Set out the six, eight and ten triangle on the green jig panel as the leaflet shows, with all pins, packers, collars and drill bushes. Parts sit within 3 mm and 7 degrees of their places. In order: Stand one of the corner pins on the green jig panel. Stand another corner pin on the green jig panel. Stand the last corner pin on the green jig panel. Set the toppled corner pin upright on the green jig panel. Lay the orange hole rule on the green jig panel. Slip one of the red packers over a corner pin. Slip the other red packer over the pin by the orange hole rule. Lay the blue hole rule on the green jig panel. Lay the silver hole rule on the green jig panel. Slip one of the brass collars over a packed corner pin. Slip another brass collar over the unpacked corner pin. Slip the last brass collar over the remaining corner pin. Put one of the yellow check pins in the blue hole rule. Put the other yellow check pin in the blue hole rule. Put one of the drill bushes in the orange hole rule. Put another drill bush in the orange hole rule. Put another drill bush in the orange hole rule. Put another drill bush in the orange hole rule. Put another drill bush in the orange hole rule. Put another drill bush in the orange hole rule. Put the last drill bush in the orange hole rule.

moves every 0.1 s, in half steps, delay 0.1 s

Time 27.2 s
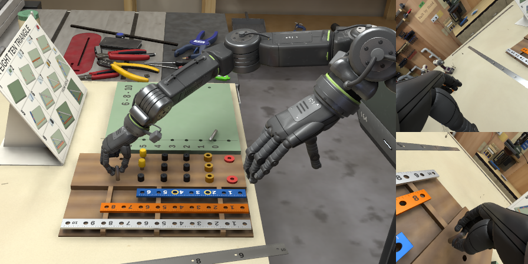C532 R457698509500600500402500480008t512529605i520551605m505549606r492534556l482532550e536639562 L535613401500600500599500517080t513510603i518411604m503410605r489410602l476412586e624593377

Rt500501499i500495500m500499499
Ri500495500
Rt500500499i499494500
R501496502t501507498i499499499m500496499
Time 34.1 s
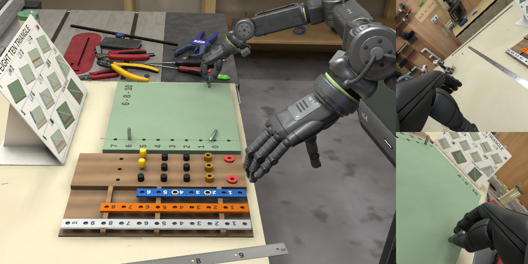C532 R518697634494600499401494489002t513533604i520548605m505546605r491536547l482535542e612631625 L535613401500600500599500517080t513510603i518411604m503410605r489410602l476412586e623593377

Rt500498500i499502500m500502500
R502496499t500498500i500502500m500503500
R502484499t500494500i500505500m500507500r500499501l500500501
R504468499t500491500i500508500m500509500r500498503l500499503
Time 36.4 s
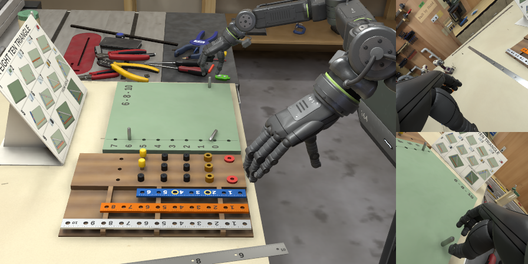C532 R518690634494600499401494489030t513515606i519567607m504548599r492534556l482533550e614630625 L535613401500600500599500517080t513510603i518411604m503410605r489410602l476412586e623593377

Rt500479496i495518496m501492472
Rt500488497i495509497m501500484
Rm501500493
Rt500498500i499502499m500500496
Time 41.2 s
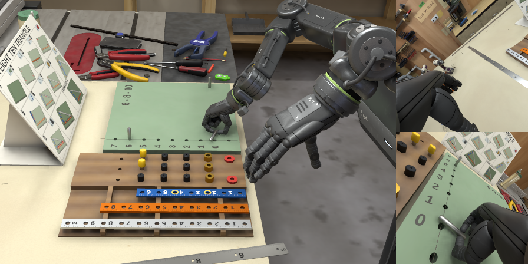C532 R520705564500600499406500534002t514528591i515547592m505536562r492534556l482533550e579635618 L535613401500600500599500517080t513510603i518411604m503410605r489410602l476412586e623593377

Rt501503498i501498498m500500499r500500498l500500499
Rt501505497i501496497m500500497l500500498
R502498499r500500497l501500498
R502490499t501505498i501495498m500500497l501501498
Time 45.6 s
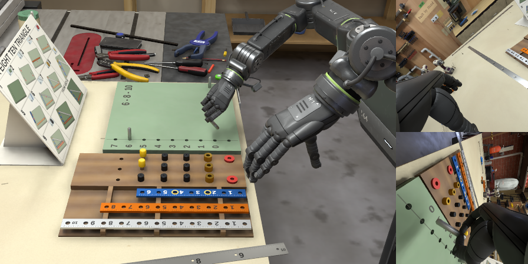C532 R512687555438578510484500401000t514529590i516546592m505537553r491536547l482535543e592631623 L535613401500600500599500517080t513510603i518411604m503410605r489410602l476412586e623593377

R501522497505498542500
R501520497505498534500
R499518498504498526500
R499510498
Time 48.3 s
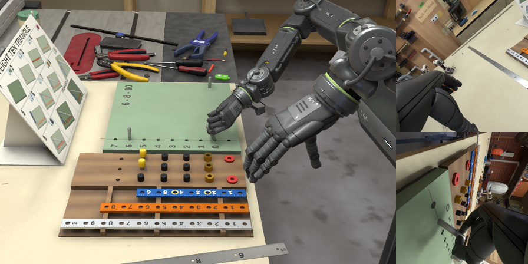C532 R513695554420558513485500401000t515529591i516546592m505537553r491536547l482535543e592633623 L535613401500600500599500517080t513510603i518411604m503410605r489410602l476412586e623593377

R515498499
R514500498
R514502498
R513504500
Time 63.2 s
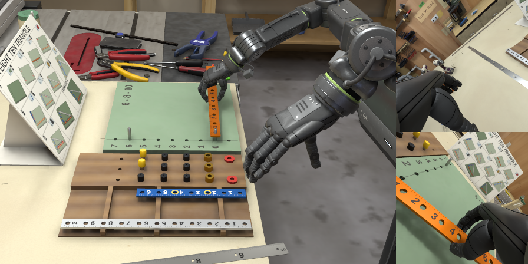C532 R518692594498599511400498498023t513521604i519556606m506556605r491536547l482535543e607631625 L535613401500600500599500517080t513510603i518411604m503410605r489410602l476412586e623593376

R503502501
R503506501498500501500
R503508501496500499500
R503508501494500500500
R503508501492500501500
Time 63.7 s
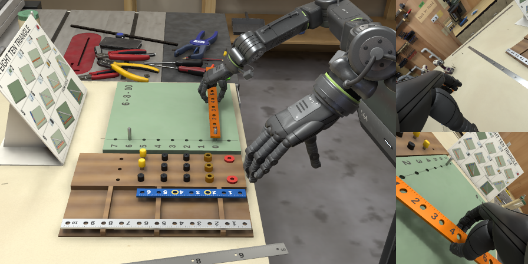C532 R518693594498599511400498498023t513521604i519556606m506556605r491536547l482535543e607631625 L535613401500600500599500517080t513510603i518411604m503410605r489410602l476412586e623593376

R503508501492500501500
R503510501492500501500
R503510501494500500500
R503510501494500500500
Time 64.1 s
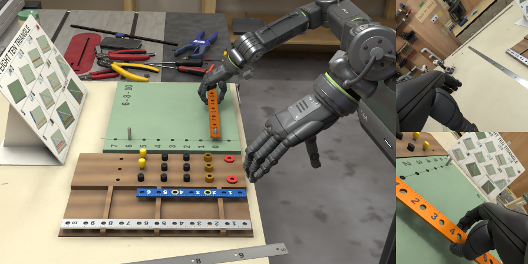C532 R518695594498600506400498498023t513521604i519556606m506556605r491536547l482535543e607631625 L535613401500600500599500517080t513510603i518411604m503410605r489410602l476412586e623593376

R503510501494500500500
R502512499
R502512499496500499500
R502512499496500499500
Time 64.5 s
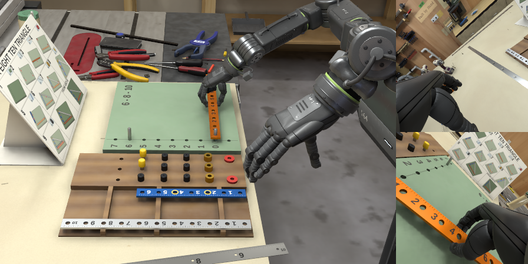C532 R518697594498600502400498498023t513521604i519556606m506556605r491536547l482535543e607631625 L535613401500600500599500517080t513510603i518411604m503410605r489410602l476412586e623593376

R503512501494500500500
R503512501494500500500
R503512501494500500500
R502512499
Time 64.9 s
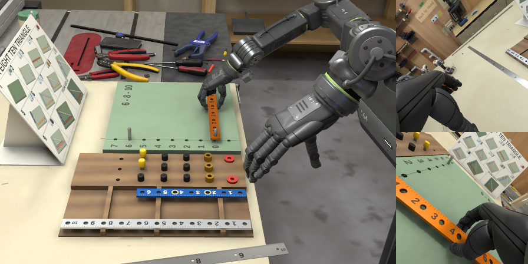C532 R518700594499600499400499498023t513521604i519556606m506556605r491536547l482535543e607631625 L535613401500600500599500517080t513510603i518411604m503410605r489410602l476412586e623593376

R502510499496500501500
hold
hold
hold
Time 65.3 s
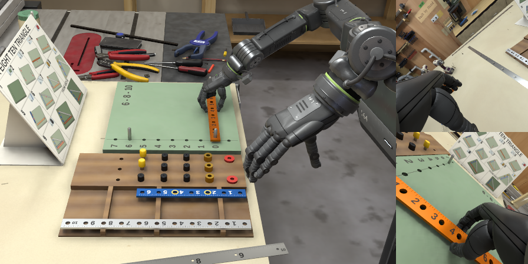C532 R518702594498600497400498498023t513521604i519556606m506556605r491536547l482535543e606631625 L535613401500600500599500517080t513510603i518411604m503410605r489410602l476412586e623593376

hold
Rt501510498i500495499m499495499
R502498499499500498500t500499500i500499500m500499500
Ri500501500m500501500
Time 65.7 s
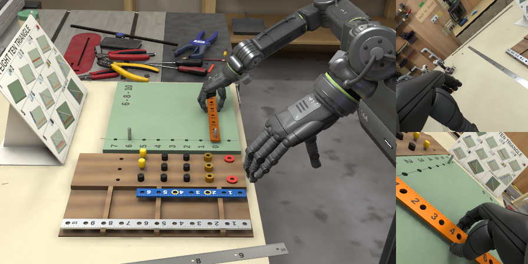C532 R518702594498600497400498498024t513520605i520557606m506557605r491536547l482535543e606631625 L535613401500600500599500517080t513510603i518411604m503410605r489410602l476412586e623593376

R502498499500500500500t500499500i500502500m500502500
Rt500499500i500503500m500503500
R502496499t500498500i500503500m500503500
R502486499t500495500i500506500m500505500r500499503l500499503
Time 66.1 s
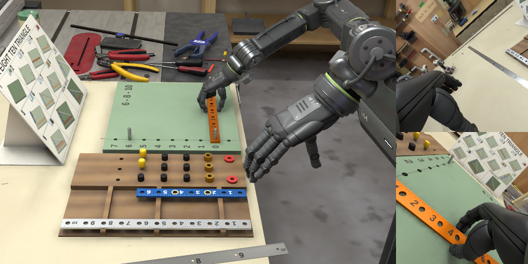C532 R518702594499600497400499498028t513518605i520559606m506559605r491536547l482535543e606631625 L535613401500600500599500517080t513510603i518411604m503410605r489410602l476412586e623593376

R503472501t500496500
R504454501m499503500r500499506l501499505
R504442499r500499504
R504444499r500500503l500500502
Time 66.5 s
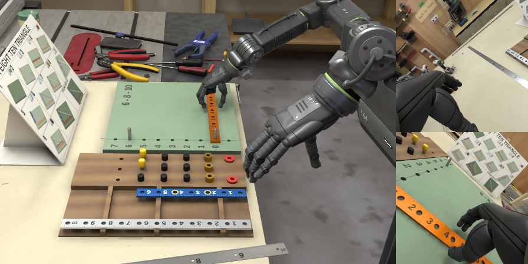C532 R518697594498600497400498498037t513514605i520564606m506564605r491535552l482534547e608630625 L534613401500600500599500517080t513510603i518411604m503410605r489410602l476412586e623593377

R502454499r500500502l500500501e515504499
R502470499l500500501
hold
Rr500500501
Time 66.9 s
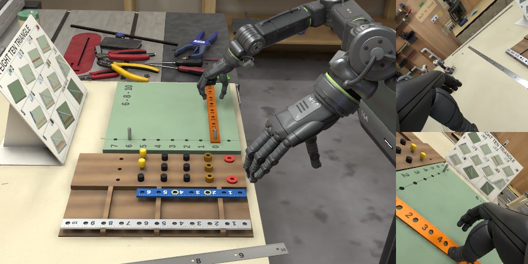C532 R519690594498600497400498498038t513514605i520565606m505564605r491534554l482534549e610631625 L535613401500600500599500517080t513510603i518411604m503410605r489410602l476412586e623593377

Rl500500501
hold
Rr500499501
Ri500501500
Rt500495501i499507501m499492496
Rt500486501i496516501m499480483
Rt500479499i496519499m500475467l501499500
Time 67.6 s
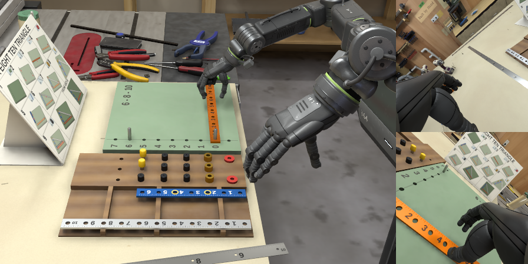C532 R519690594499600497400498498040t513511605i519569607m505559603r491534556l482534550e610631625 L535613401500600500599500517080t513510603i518411604m503410605r489410602l476412586e623593377

Rt500481498i495516497m501482463
Ri496509497m501492478
hold
Rm500500496
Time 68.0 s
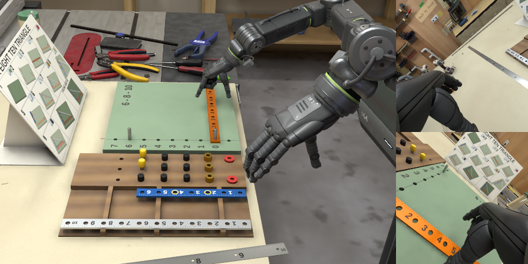C532 R519690594499600497400498498059t513491604i513588604m505536566r491533556l482533550e610631625 L535613401500600500599500517080t513510603i518411604m503410605r489410602l476412586e623593377

hold
R503496491500498500500t500508500i500494501
R506492475499494498500t500512496i500489497
R510488446497486497500t500515490i500489495
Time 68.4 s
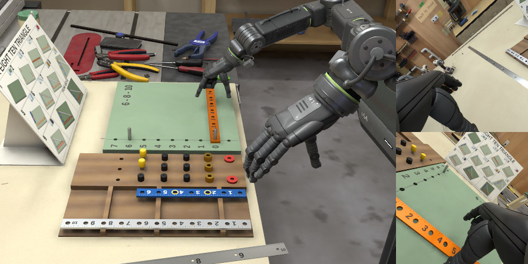C532 R519689593499600497400499497054t513494604i513585605m505537563r491533556l482533550e610631625 L535613401500600500599500517080t513510603i518411604m503410605r489410602l476412586e623593377

R514490415496476495500t500513487i500489488
R521494390494468494500t500511490i500489489
R522498375493462492500t500504495i501491493
R524498368492458490500t500503498i500497497
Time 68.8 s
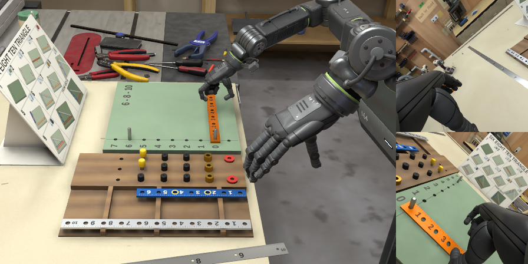C532 R521688580502600495401501484029t513511591i513568593m505537562r491533556l482533550e607630625 L535613401500600500599500517080t513510603i518411604m503410605r489410602l476412586e623593377

R523500366491456490500t500502500
R523500366491456490500t500504500i500497499m500500499r500500499
R523500366491458490500t500501500i500498500m500499500
R523506372492458490500t500502500i500497500m500500499
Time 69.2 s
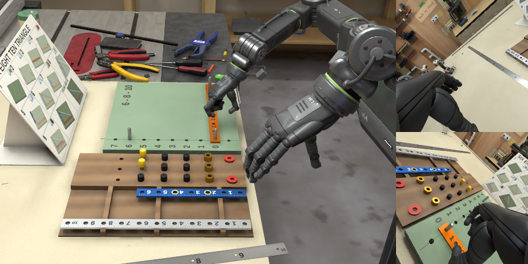C532 R524688558509599492408505461024t513514591i513565591m505537562r491533555l482533550e596630624 L535613401500600500599500517080t513510603i518411604m503410605r489410602l476412586e623593377

R523518379492458488500t500499500i500500501m500500501
R521534396491460490500e411504466
R515550417491466492500i500501500e423508464
R511558444494474496500
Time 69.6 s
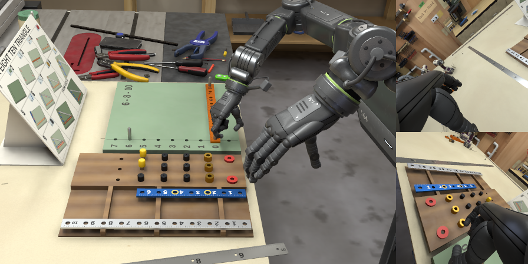C532 R528692538517598491420508440024t513514591i513565592m505536563r491533555l482533550e581632619 L534613401500600500599500517080t513510603i518411604m503410605r489410602l476412586e623593377

R508558468497484497500
R506546485
hold
hold
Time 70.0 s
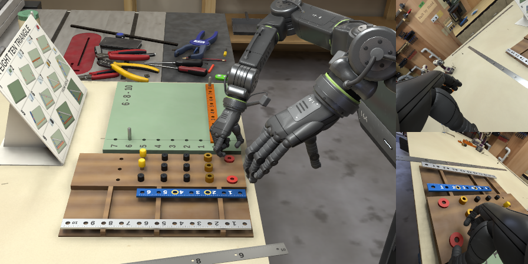C532 R529701532520597491426509433025t513513591i513565591m505536563r491533555l482533550e573633615 L535613401500600500599500517080t513510603i518411604m503410605r489410602l476412586e624593377

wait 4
R501500502
hold
hold
hold
R503512501
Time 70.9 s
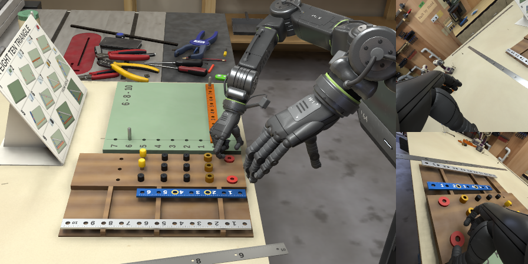C532 R529702533520597490426509433025t513513591i513565591m505536563r491533555l482533550e572634615 L535613401500600500599500517080t513510603i518411604m503410605r489410602l476412586e624593377

R503524501
R503530501
R503528501t501503500i500497500
R503518501t501505500i500495500
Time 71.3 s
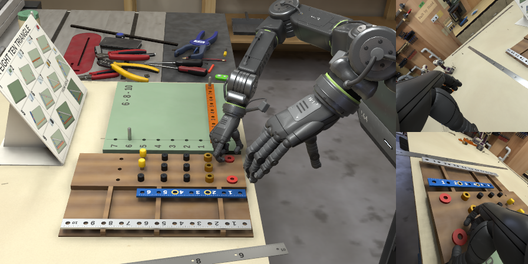C532 R529705533520597490426509433025t513513591i513565591m505536563r491533555l482533550e572635614 L535613401500600500599500517080t513510603i518411604m503410605r489410602l476412586e624593377

hold
R503504501i500495501
Ri500496501
Rt500501500i500496501
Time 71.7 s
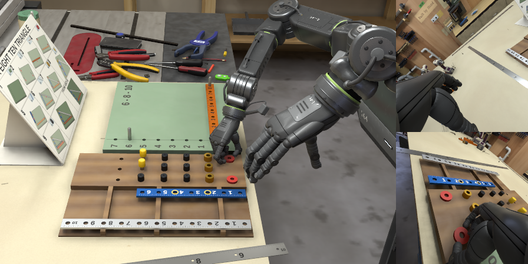C532 R529707533520598490426508433017t514518591i514559591m505536563r491533555l482533550e571636614 L535613401500600500599500517080t513510603i518411604m503410605r489410602l476412586e624593377

Rt500503500i500495501
Rt501504500
Rt500500499i500499500
Rt500502499i500498499m500500499
